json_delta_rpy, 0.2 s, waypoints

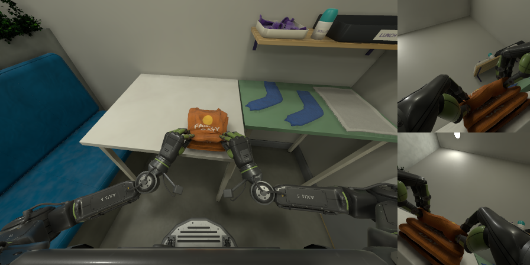R 430 -98 79, 84 36 -40, 39 11 91, 2, tips 21 35 124, 21 53 126, 8 51 126, -12 47 122, -28 49 110. L 438 33 82, 76 -51 -40, -36 18 -92, 3, tips 14 -32 124, 22 -50 125, 1 -50 127, -13 -47 122, -27 -49 109. Base. Head 0 49. Camera 99 0 492, 66 0 -75, 0 -100 0

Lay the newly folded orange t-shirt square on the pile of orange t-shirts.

{"right": {"position": {"x": -0.6, "y": -0.2, "z": 0.2}, "rotation": {"roll": -0.1, "pitch": 0.0, "yaw": 0.0}, "grip": 0.06, "thumb": {"thumb_x": -5.6, "thumb_y": -4.0, "thumb_z": -1.0}, "index": {"index_x": 0.0, "index_y": 10.5, "index_z": -0.5}, "middle": {"middle_x": -3.8, "middle_y": 13.6, "middle_z": -1.0}, "ring": {"ring_x": -0.6, "ring_y": 18.0, "ring_z": 0.6}, "little": {"little_x": -1.7, "little_y": 17.9, "little_z": 0.6}}, "left": {"position": {"x": -0.6, "y": 0.8, "z": 1.2}, "rotation": {"roll": 0.1, "pitch": 0.1, "yaw": 0.0}, "grip": 0.06, "thumb": {"thumb_x": 1.0, "thumb_y": 1.3, "thumb_z": -0.5}, "index": {"index_x": -0.9, "index_y": -12.7, "index_z": 0.6}, "middle": {"middle_x": 1.6, "middle_y": -14.3, "middle_z": -0.9}, "ring": {"ring_x": -0.6, "ring_y": -18.4, "ring_z": 0.0}, "little": {"little_x": -2.1, "little_y": -18.3, "little_z": 0.6}}, "base": {"forward": 0.2, "left": 0.3, "turn_left": 0.0}, "head": {"pan": -0.5, "tilt": 0.0}}
